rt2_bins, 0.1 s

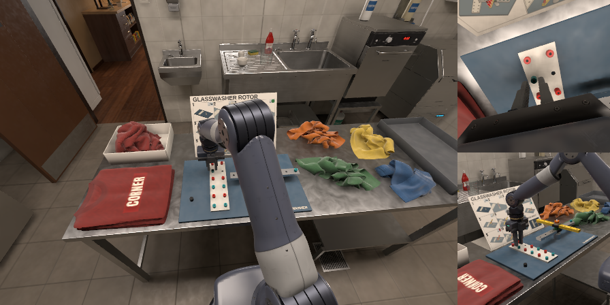R 583 167 53, 1 0 -100, 0 -100 0, 22. Base. Head -6 45. Camera 22 146 706, 70 -7 -71, -10 -100 0

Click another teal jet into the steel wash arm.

0 128 128 125 128 128 128 205 128 128 128 128 128
